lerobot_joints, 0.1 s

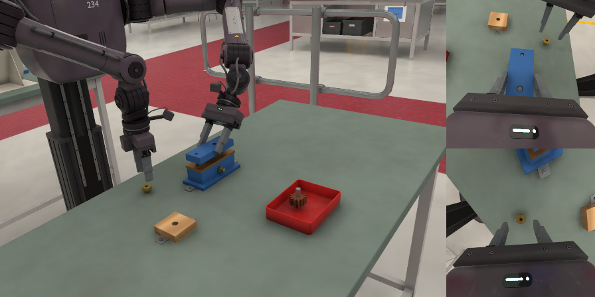R joints 97 17 -120 106 -61 -1 -79, 399 -44 63, 0 0 -100, 97 -25 0, 54. L joints 92 58 -122 103 -26 21 -126, 472 133 93, 7 -68 -73, -99 -10 0, 54. Torso joints 828. Base. Camera 1230 -542 552, -66 63 -42, 71 70 -6
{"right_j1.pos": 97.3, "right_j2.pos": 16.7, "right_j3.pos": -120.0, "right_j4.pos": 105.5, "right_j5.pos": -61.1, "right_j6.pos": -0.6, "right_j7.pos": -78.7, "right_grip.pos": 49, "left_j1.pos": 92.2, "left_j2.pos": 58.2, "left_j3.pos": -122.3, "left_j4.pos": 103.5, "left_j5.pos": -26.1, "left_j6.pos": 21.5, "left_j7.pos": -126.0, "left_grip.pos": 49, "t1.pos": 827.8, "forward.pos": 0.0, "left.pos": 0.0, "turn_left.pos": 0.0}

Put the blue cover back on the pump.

{"right_j1.pos": 97.3, "right_j2.pos": 16.7, "right_j3.pos": -120.0, "right_j4.pos": 105.6, "right_j5.pos": -61.1, "right_j6.pos": -0.7, "right_j7.pos": -78.7, "right_grip.pos": 49, "left_j1.pos": 91.5, "left_j2.pos": 58.0, "left_j3.pos": -122.4, "left_j4.pos": 103.0, "left_j5.pos": -25.6, "left_j6.pos": 21.4, "left_j7.pos": -126.3, "left_grip.pos": 40, "t1.pos": 827.9, "forward.pos": 0.1, "left.pos": 0.1, "turn_left.pos": 0.0}
